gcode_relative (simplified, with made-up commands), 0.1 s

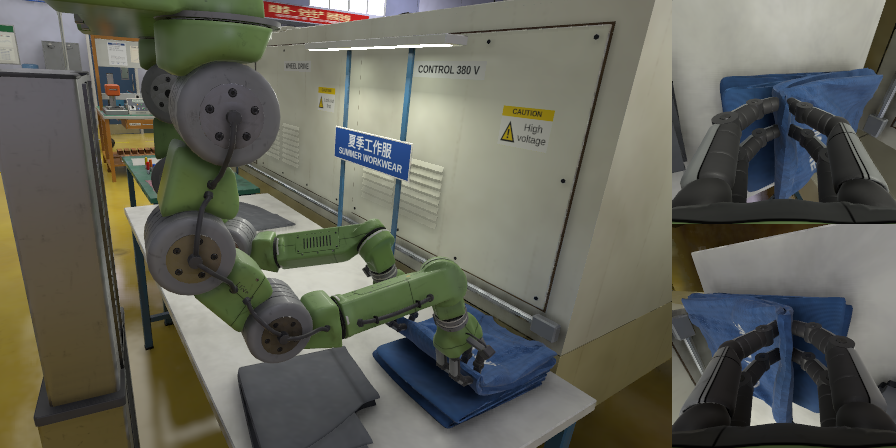R 562 -191 110, 44 4 -90, -89 -9 -44, 3, tips 19 -7 146, 18 12 147, -18 10 147, -18 -8 147. L 541 16 111, 44 4 -90, 89 9 44, 3, tips 17 8 147, 18 -11 145, -18 -10 145, -18 10 147. Base. Camera -22 -722 667, 42 84 -33, 90 -43 5

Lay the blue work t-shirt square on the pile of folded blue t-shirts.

T1 G91 G1 X-5.2 Y-0.9 Z-5.3 A0.1 B-0.3 C0.0 S0.0
T2 G91 G1 X-5.2 Y-0.7 Z-5.6 A-0.1 B-0.5 C0.0 S0.0
